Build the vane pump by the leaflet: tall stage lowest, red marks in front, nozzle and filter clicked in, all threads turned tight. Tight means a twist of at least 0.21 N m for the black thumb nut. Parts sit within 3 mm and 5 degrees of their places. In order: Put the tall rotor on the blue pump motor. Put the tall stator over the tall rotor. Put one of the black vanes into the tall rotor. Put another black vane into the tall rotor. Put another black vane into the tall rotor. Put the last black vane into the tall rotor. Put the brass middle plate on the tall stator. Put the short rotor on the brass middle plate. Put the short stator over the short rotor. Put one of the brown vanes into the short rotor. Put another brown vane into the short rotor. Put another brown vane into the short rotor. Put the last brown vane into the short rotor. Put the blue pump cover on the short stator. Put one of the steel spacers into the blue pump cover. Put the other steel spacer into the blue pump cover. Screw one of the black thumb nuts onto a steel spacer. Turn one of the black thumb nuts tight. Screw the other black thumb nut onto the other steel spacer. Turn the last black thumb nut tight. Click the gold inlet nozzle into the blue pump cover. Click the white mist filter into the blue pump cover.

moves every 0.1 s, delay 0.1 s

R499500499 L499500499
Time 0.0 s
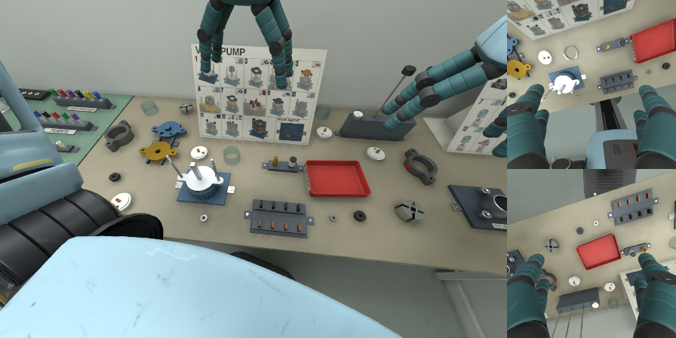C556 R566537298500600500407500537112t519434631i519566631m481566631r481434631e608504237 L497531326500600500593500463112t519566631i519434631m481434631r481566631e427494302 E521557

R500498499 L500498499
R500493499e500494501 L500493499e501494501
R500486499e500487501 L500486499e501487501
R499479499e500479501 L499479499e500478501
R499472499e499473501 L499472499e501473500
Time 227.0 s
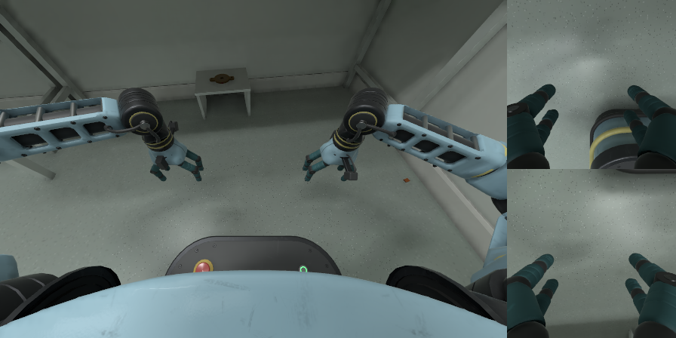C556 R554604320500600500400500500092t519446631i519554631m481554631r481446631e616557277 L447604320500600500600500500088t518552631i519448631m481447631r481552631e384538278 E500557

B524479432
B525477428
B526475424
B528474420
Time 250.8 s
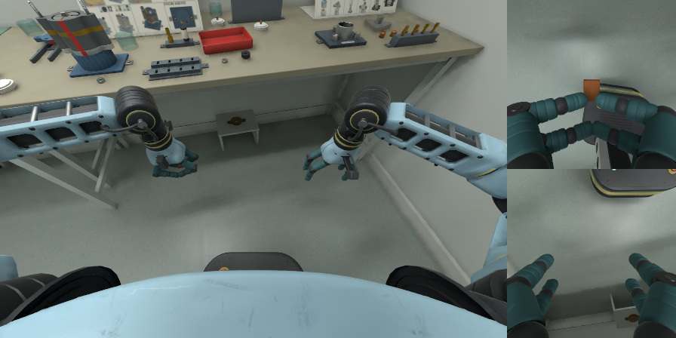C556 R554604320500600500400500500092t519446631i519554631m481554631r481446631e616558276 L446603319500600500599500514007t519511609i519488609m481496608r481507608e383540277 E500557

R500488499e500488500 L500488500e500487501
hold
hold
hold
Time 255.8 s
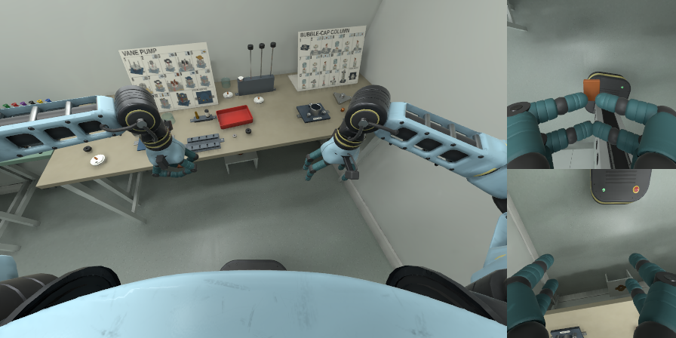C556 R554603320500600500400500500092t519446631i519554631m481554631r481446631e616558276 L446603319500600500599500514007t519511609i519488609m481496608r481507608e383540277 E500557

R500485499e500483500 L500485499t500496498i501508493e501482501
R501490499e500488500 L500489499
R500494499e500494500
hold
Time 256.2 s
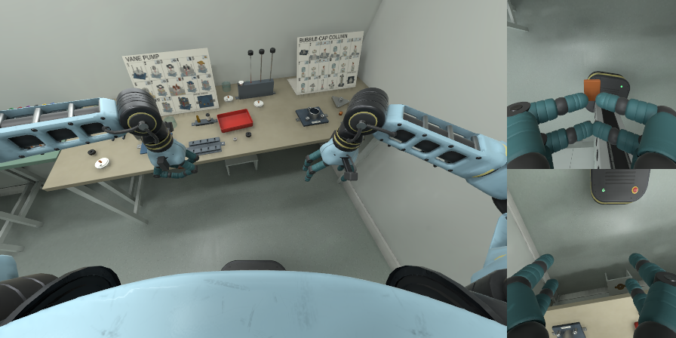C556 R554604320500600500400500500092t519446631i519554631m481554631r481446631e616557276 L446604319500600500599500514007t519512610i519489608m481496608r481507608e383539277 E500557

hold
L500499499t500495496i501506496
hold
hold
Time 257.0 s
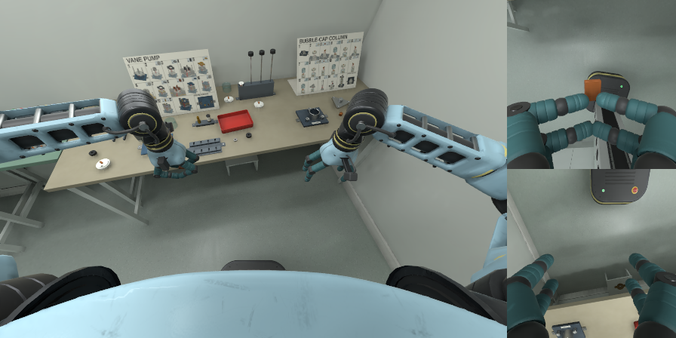C556 R554605320500600500400500500092t519446631i519554631m481554631r481446631e616557276 L446604319500600500599500514007t519512610i519489607m481496608r481507608e383539277 E500557

B517525500
B521532501
B525537501
B528543501
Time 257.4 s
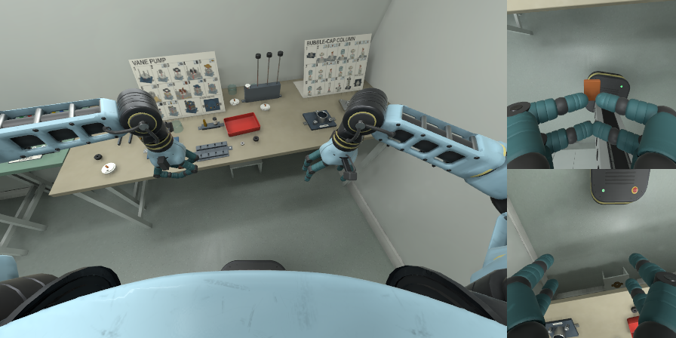C556 R554605320500600500400500500092t519446631i519554631m481554631r481446631e618557275 L446604320500600500599500514007t519512609i519489608m481496608r481507608e385539276 E500557

B531547500
B534551500
B537555500
B539559501
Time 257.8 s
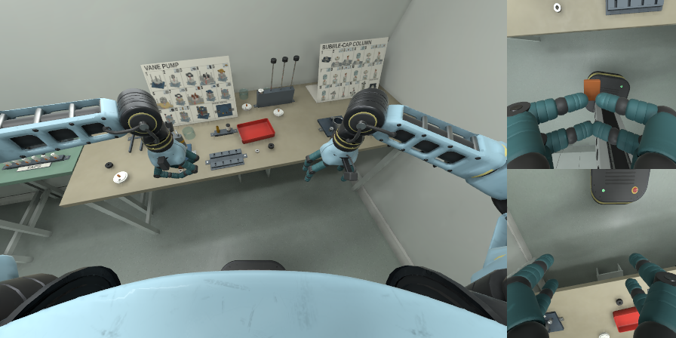C556 R554605320500600500400500500092t519446631i519554631m481554631r481446631e619557275 L446604319500600500599500514007t519512609i519489608m481496608r481507608e386539276 E500557

B540561501
B541563501
B542564501
B543564501
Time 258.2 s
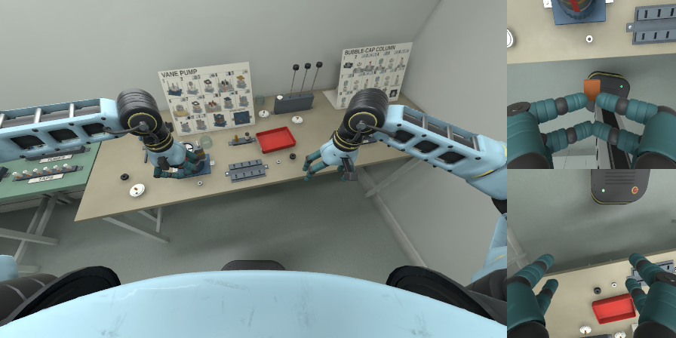C556 R554605320500600500400500500092t519446631i519554631m481554631r481446631e620557274 L446604319500600500599500514007t519512609i519489608m481496608r481507608e387539275 E500557

B542563501
B541562501
B540560500
B538558500
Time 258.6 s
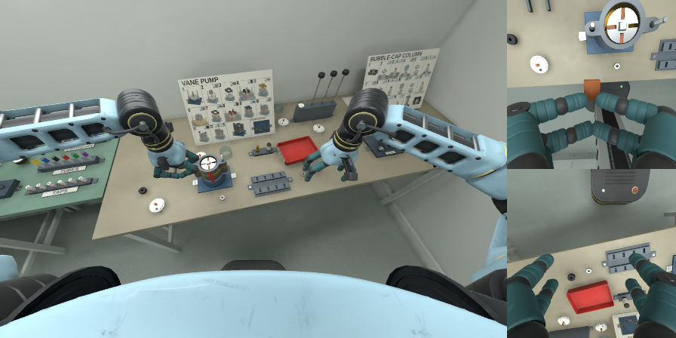C557 R554605320500600500400500500092t519446631i519554631m481554631r481446631e620557274 L446604319500600500599500514007t519512609i519489608m481496608r481507608e387539274 E500557

B536554501
B533551501
Lt500495496i501507496m500506496 B531546501
B527541500
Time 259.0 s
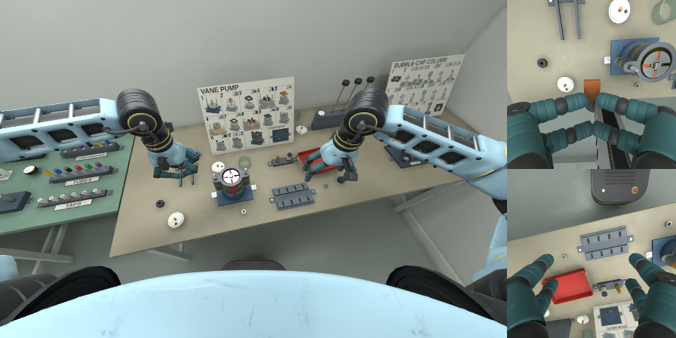C557 R554604319500600500400500500092t519446631i519554631m481554631r481446631e619557274 L447604319500600500599500514007t519512609i519489608m481496608r481507608e386539275 E500557

B524535500
B519530500
B515523500
B511517500
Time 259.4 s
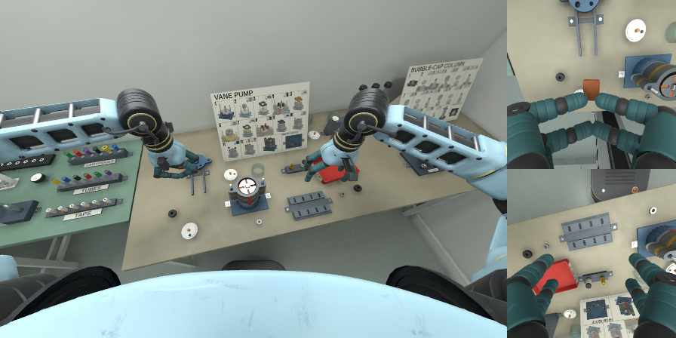C557 R554604319500600500400500500092t519446631i519554631m481554631r481446631e618557274 L447604319500600500599500514007t519511608i519488609m481496608r481507608e385539275 E500557

B507510500
hold
hold
hold
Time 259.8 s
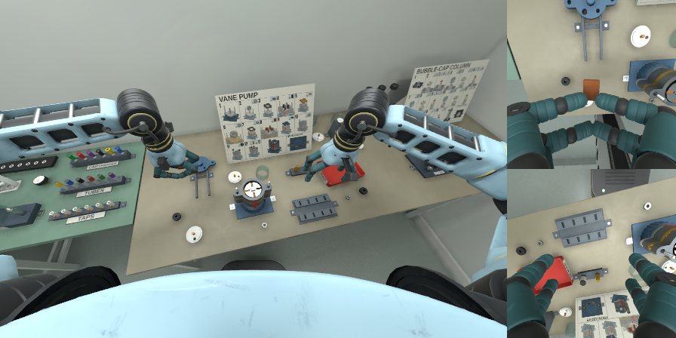C557 R554604319500600500400500500092t519446631i519554631m481554631r481446631e617557275 L447604319500600500599500514007t519511608i519488609m481496608r481507608e384539276 E500557

hold
Lt500496498i501508494
hold
hold
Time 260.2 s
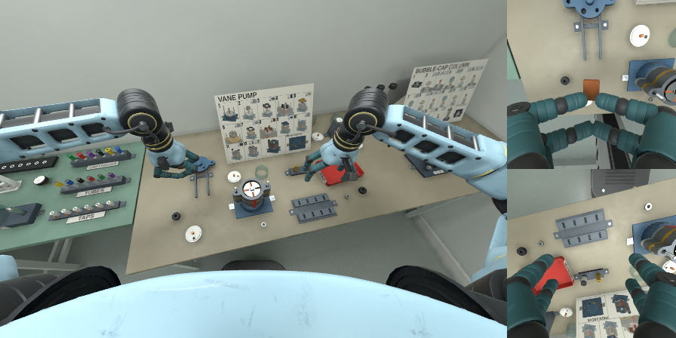C556 R554605320500600500400500500092t519446631i519554631m481554631r481446631e616557276 L446604319500600500599500514007t519511608i519488609m481496608r481507608e383539277 E500557

hold
hold
Rt500508500i500492500m500492500r500507500 L502500498500495498500
Rt500512500i500488500m500488500r500511500 L504501497500490497500
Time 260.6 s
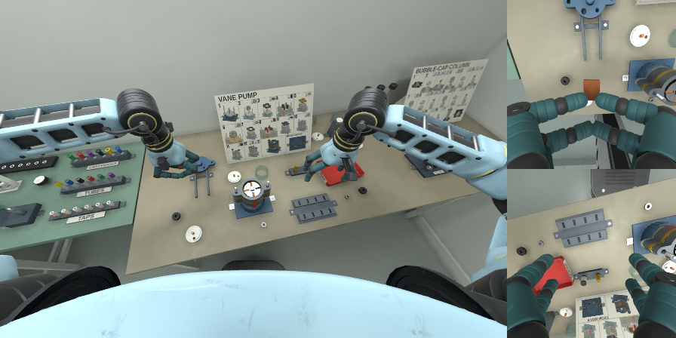C556 R554605320500600500400500500092t519446631i519554631m481554631r481446631e616557276 L446604319500600500599500514007t519511609i519488609m481496608r481507608e383539277 E500557

Rt500512500m500488500r500511500 L507501496500482494500
Rt500512500i500489500m500488500r500511500 L509502495500475491500
Rt500512500i500489500m500488500r500511500 L511502494499469489500
Rt500512500i500488500m500488500r500511500 L511502493498466488500
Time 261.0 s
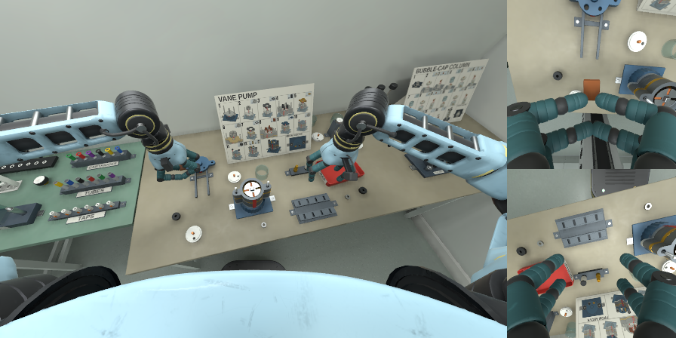C556 R554605320500600500400500500065t519461631i519541631m481541631r481458631e616557276 L449605318506600500594494532007t519511609i519488609m481496608r481507608e383539276 E500557

Rt500512500i500488500m500488500r500511500 L511502493497465487500
R499499499500499500500t500512500i500488500m500488500r500512500 L511502494496464487500
R493498497500494500500t500512500i500488500m500488500r500512500 L510502494495464487500
R486497495500487500500t500511500i500487500m500488500r500513500 L510502494494465487500
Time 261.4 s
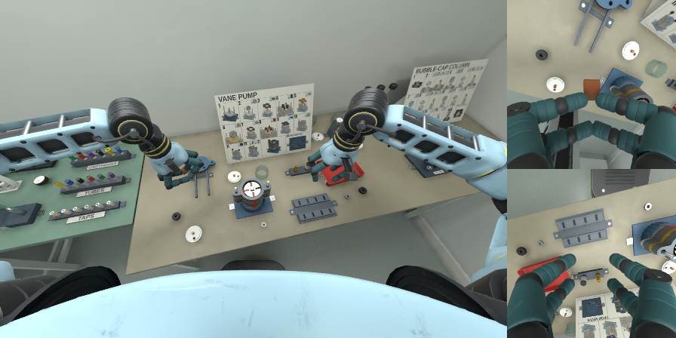C556 R554604320500600500400500500037t519475631i519528631m481527631r481471632e616557276 L452606317519598502575484564007t519511609i519489609m481496608r481507608e380542272 E500557

R476496492499477500500t500505500i500492500m500494500r500512500 L509501495492465486500
R469494490499468500500t500504500i500494500m500494500r500506500 L509502495491465486500
R465493489499461500500t500502499i500497499m500497499r500503499 L509502495490466486500
R464493489498457500500t500508497i500489496m500489496r500509496 L509502495489466486500
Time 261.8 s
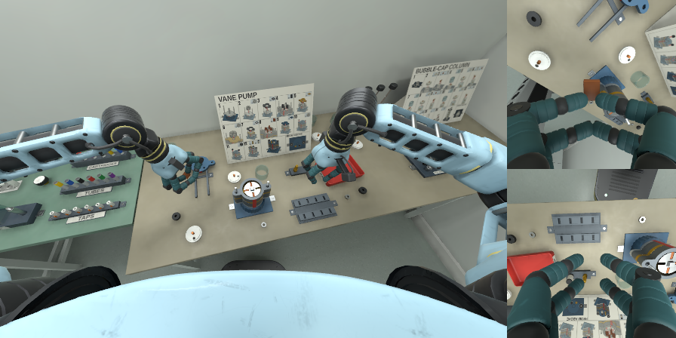C556 R547603318500600499403500477019t519483631i519518631m481518631r481482632e614558280 L455606316532595504544482588007t519511609i519489609m481496608r481507608e378544268 E500557

R465493489498455500500t500501500i500498500m500498500r500502500 L509502495488467486500e495503486
R466494489498454501500t500499501 L509501495487467485500e495503487
R467494490498453501500 L508502495486467485500e494503487
R468494490498453502500 L508502495485468485500e495504487
